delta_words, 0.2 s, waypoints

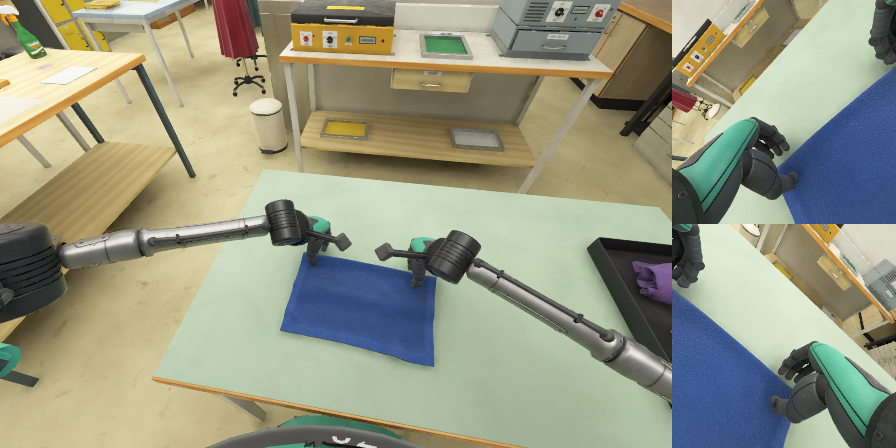R 173 551 333, 0 100 -7, 13 7 99, 33, tips 15 22 124, 21 71 125, 4 71 125, -12 71 122, -27 74 109. L -47 552 392, -3 100 -6, -35 -7 -93, 34, tips 15 -22 124, 21 -71 125, 4 -71 125, -12 -72 122, -28 -73 110. Base. Head 9 46. Camera 1383, -1 75 66, 100 1 0

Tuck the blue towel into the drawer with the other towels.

R down 10 close 1t500500500i500500500r500500500 L down 10 tipaway 0t500500500i500500500r500500500l500501500 B500500500
